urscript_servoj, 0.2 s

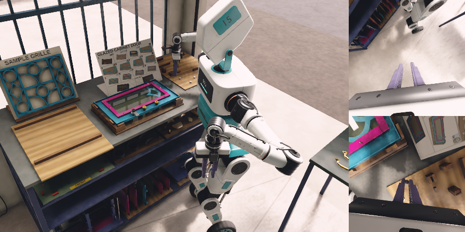R joints 80 134 -85 122 95 -84 -1, 139 -560 83, 0 0 -100, -20 -98 0, 14. L joints 108 101 -85 130 103 -110 109, 261 420 168, 0 0 -100, -98 22 0, 27. Torso joints 369. Base. Camera 652 1183 1123, -23 -76 -61, -97 26 4
servoj([1.3894, 2.3430, -1.4871, 2.1293, 1.6533, -1.4638, -0.0136]) # right
rq_move(228) # right
servoj([1.8873, 1.7668, -1.4814, 2.2757, 1.7943, -1.9136, 1.8975]) # left
rq_move(201) # left
set_torso([0.369])
set_base([0.000, 0.000, 0.0000])

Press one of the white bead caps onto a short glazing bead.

servoj([1.3789, 2.2233, -1.3471, 2.1501, 1.7093, -1.5733, 0.0689]) # right
rq_move(255) # right
servoj([1.8856, 1.7679, -1.4835, 2.2767, 1.7927, -1.9111, 1.8969]) # left
set_base([0.000, 0.000, -0.0003])
